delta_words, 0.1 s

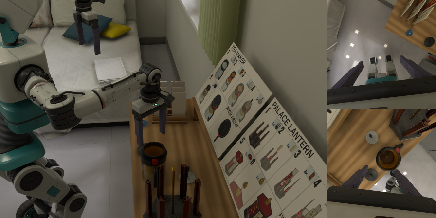R -43 755 938, 0 100 0, -75 0 -67, 95. L -333 585 1368, 0 100 0, 65 0 -76, 128. Base. Camera 926, 0 56 83, 100 0 0

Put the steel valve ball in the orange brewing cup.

R left 10 down 13 away 49 ccw 3 close 40 L right 0 B500500500
